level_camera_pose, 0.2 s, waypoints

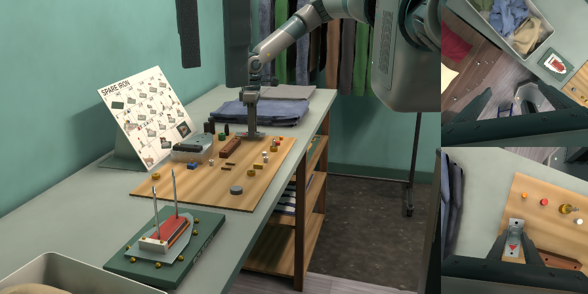R 97 534 1553, 0 100 -1, -20 -1 -98, 39. L -15 95 528, 0 100 0, -41 0 91, 128. Base. Camera 565, -2 35 94, 100 4 0
R524634638500600499480499402039 L496524382500600500459500591128 B500500500

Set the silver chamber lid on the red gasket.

R524625636500600499478499402029
